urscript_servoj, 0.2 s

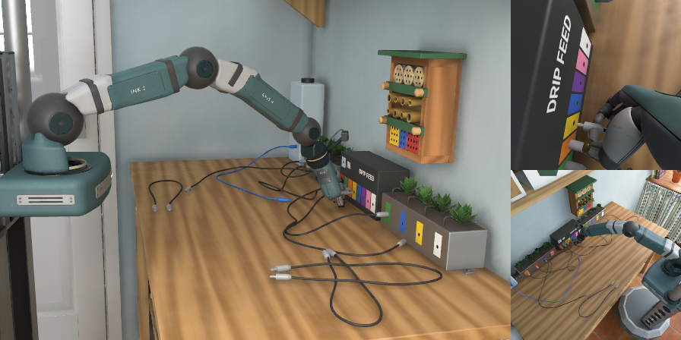R joints -24 66 58 28 138, 765 331 34, 53 68 -50, 0 -59 -81, 1, tips 18 36 106, 19 59 108, 6 45 62. Torso joints 649. Base. Camera 371 -1303 479, 8 97 -22, 100 -8 2
servoj([-0.4238, 1.1511, 1.0210, 0.4871, 2.4051])
rq_move(252)
set_thumb([0.018, 0.036, 0.106])
set_index([0.019, 0.059, 0.108])
set_middle([0.006, 0.045, 0.062])
set_torso([0.649])
set_base([0.000, 0.000, 0.0000])

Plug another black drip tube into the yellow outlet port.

servoj([-0.4235, 1.1558, 1.0105, 0.4922, 2.4091])
rq_move(255)
set_thumb([0.019, 0.040, 0.104])
set_index([0.019, 0.054, 0.105])
set_middle([0.006, 0.045, 0.063])
set_base([0.000, 0.000, 0.0001])
